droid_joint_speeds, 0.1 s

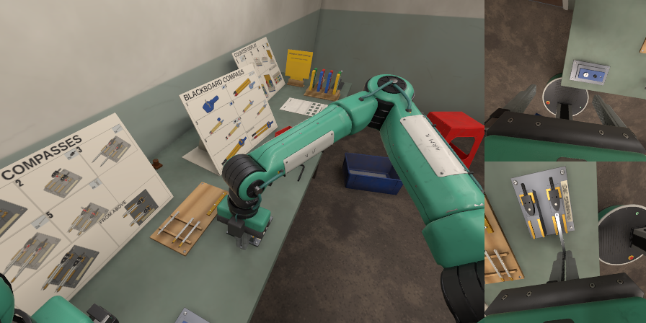R joints 122 56 -122 121 -77 75 148, 488 -267 51, 0 3 -100, -100 -1 0, 4. L joints 119 32 -92 105 118 -97 75, 492 92 238, 0 0 -100, 0 -100 0, 110. Torso joints 464. Base. Camera 325 53 579, 36 -70 -61, -89 -46 0

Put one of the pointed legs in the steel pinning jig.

[-0.06, 0.00, -0.02, 0.01, -0.06, -0.05, 0.02, 1.00, 0.00, 0.00, 0.00, 0.00, 0.00, 0.00, 0.00, 0.00, 0.000, 0.000, 0.000, 0.00]
